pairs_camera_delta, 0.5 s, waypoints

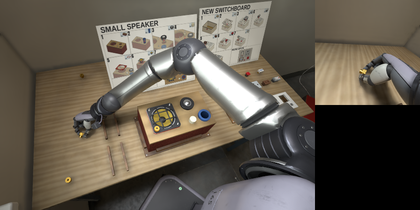R -294 111 617, -27 86 43, -93 -34 10, 6, tips 13 26 104, 13 51 105, 6 38 53, -9 36 47. Base. Camera 630, 9 -52 -85

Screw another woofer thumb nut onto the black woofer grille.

position x=-1 y=+1 z=-1 rotation rx=+16.0 ry=+5.8 rz=-1.8 grip=-6 thumb thumb_x=+1 thumb_y=+11 thumb_z=-3 index index_x=+2 index_y=-9 index_z=-3 middle middle_x=+0 middle_y=+0 middle_z=+0 ring ring_x=+0 ring_y=+0 ring_z=+1 | base forward=+0 left=+0 turn_left=+0.0
